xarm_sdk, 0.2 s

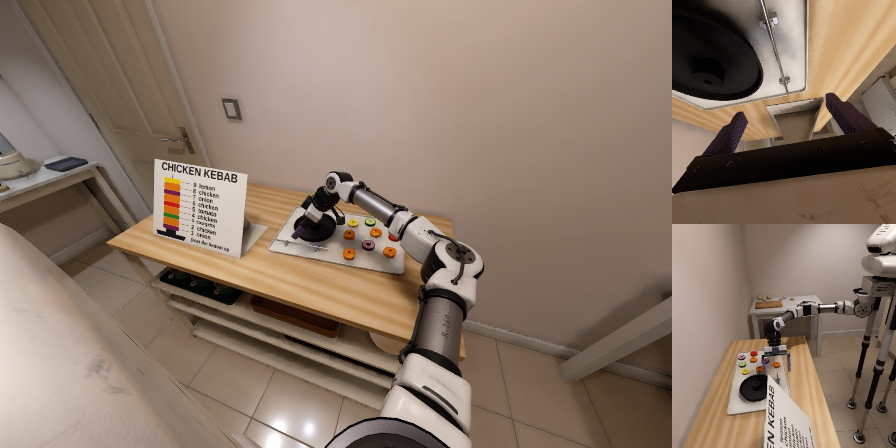R 712 454 117, -16 58 -80, -96 -29 -2, 110. Base. Camera 244 43 608, 67 39 -62, 50 -86 0
arm.set_servo_cartesian([712.2, 454.1, 116.7, -178.8, 36.8, -72.7])
arm.set_gripper_position(850)
base.move(0.0, 0.0, 0.0)

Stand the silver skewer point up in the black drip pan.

arm.set_servo_cartesian([711.0, 458.1, 98.8, -178.7, 36.3, -72.6])
arm.set_gripper_position(541)
